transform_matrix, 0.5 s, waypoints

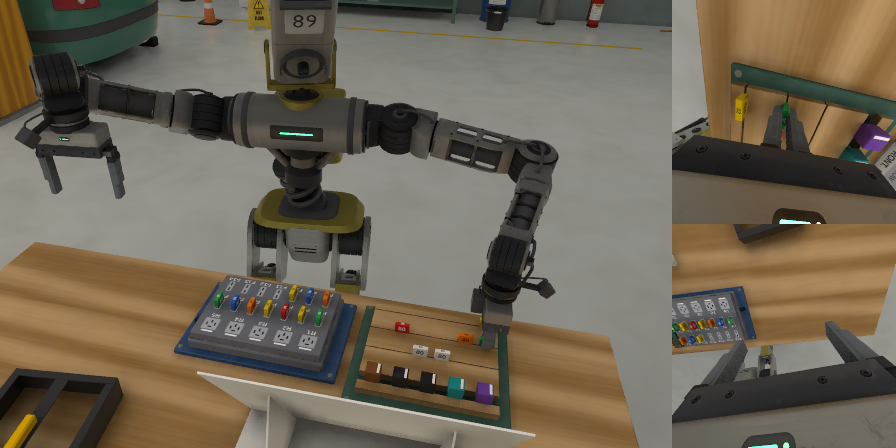R 400 -330 315, 0 0 -100, 0 -100 0, 110. L 398 426 32, 0 0 -100, 99 -11 0, 8. Base. Camera 1177 208 790, -83 -9 -55, -12 99 1
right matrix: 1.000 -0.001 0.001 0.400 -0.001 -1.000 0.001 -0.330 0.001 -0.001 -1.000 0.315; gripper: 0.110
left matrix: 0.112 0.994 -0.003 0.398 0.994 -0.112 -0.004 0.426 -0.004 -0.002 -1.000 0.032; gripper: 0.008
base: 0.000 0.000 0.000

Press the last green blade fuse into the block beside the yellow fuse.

right matrix: 1.000 -0.001 0.001 0.399 -0.001 -1.000 0.002 -0.330 0.001 -0.002 -1.000 0.314
left matrix: 0.120 0.993 0.002 0.398 0.993 -0.120 0.004 0.426 0.004 0.002 -1.000 0.057; gripper: 0.000
